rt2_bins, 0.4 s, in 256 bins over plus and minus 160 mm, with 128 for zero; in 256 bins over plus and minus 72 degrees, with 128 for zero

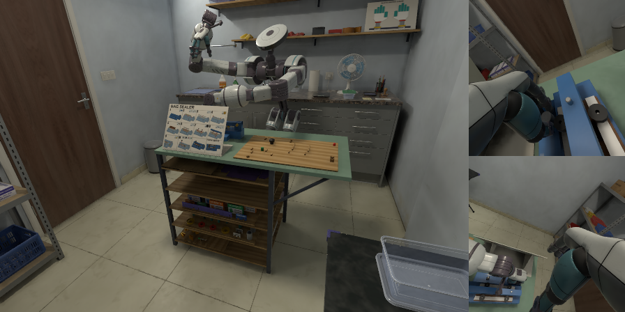R 650 -221 1369, -1 0 -100, 100 0 -1, 119, tips 21 -14 152, 30 130 154, 6 130 155. L 769 -213 877, 1 1 -100, -54 84 0, 18, tips 21 -38 153, 34 -75 155, 9 -77 155. Base. Camera 1874 995 1395, -71 -57 -41, -61 79 -4

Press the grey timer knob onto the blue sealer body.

0 128 128 128 128 128 128 0 128 128 128 128 128 128 128 128 128 128 128 127 128 128 128 210 126 143 132 130 119 130 128 120 131 128 128 128
